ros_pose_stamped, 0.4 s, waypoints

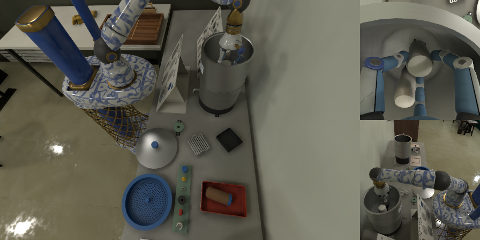R 594 29 1049, -1 -15 -99, -99 15 -2, 44, tips 0 -31 147, 27 14 147, -25 14 145. Camera 478 -576 1593, -11 48 -87, 99 10 -7
pose: {position: {x: 0.5939, y: 0.0287, z: 1.0492}, orientation: {x: 0.650, y: -0.756, z: 0.055, w: 0.052}}
gripper: {position: 0.0441}
thumb: {thumb_x: 0.0000, thumb_y: -0.0312, thumb_z: 0.1468}
index: {index_x: 0.0273, index_y: 0.0143, index_z: 0.1468}
middle: {middle_x: -0.0246, middle_y: 0.0138, middle_z: 0.1445}

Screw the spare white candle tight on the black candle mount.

pose: {position: {x: 0.5940, y: 0.0287, z: 1.0466}, orientation: {x: 0.652, y: -0.751, z: 0.077, w: 0.068}}
gripper: {position: 0.0455}
thumb: {thumb_x: 0.0000, thumb_y: -0.0322, thumb_z: 0.1468}
index: {index_x: 0.0283, index_y: 0.0144, index_z: 0.1468}
middle: {middle_x: -0.0258, middle_y: 0.0138, middle_z: 0.1443}
